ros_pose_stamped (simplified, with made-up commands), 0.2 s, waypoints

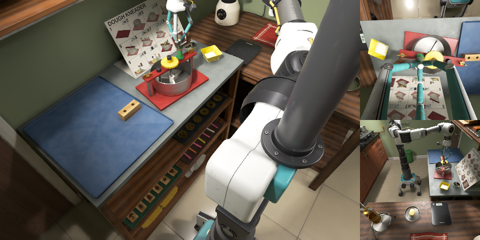R 590 -467 1066, 0 1 -100, 53 85 1, 10, tips 0 -10 198, 12 6 199, -9 5 199. Base. Camera -32 250 1677, 42 -47 -78, -78 -63 -5
pose: {position: {x: 0.5900, y: -0.4670, z: 1.0660}, orientation: {x: 0.276, y: 0.961, z: 0.004, w: 0.000}}
gripper: {position: 0.0096}
thumb: {thumb_x: 0.0000, thumb_y: -0.0103, thumb_z: 0.1980}
index: {index_x: 0.0115, index_y: 0.0063, index_z: 0.1992}
middle: {middle_x: -0.0088, middle_y: 0.0050, middle_z: 0.1986}
base: {forward: 0.0000, left: 0.0000, turn_left: 0.000}

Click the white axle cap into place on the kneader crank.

pose: {position: {x: 0.5896, y: -0.4668, z: 1.0634}, orientation: {x: 0.276, y: 0.961, z: 0.004, w: 0.000}}
gripper: {position: 0.0142}
thumb: {thumb_x: 0.0000, thumb_y: 0.0072, thumb_z: 0.1909}
index: {index_x: -0.0155, index_y: -0.0087, index_z: 0.1862}
middle: {middle_x: 0.0150, middle_y: -0.0079, middle_z: 0.1878}
base: {forward: 0.0001, left: 0.0001, turn_left: 0.000}
